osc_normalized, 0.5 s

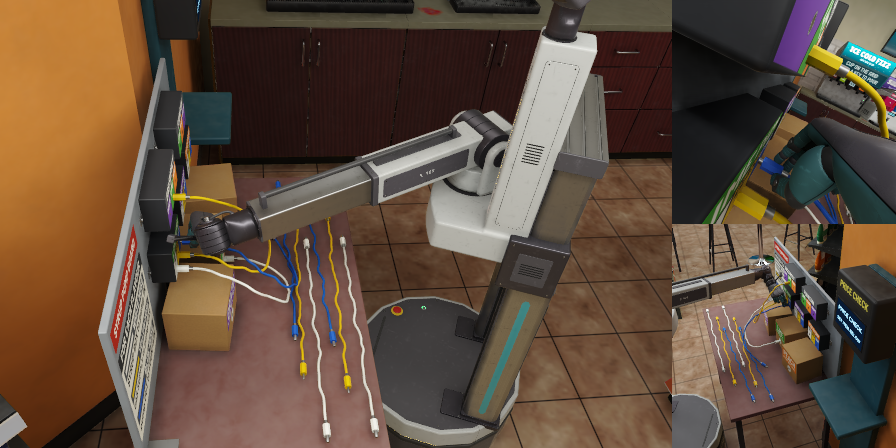R 711 409 982, 35 -12 -93, 37 -89 26, 10, tips 15 35 122, 23 61 123, 6 58 123, -8 29 65, -17 31 57. Base. Camera 83 1433 2095, 17 -73 -66, -96 -29 6

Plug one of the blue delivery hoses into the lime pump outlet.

[0.080, 0.049, -0.007, 0.000, 0.000, 0.000, 1.00, 0.010, 0.044, -0.034, -0.004, -0.028, -0.013, -0.001, -0.022, -0.016, 0.003, -0.002, -0.006, 0.000, 0.000, 0.000, 0.000, 0.000, 0.000]
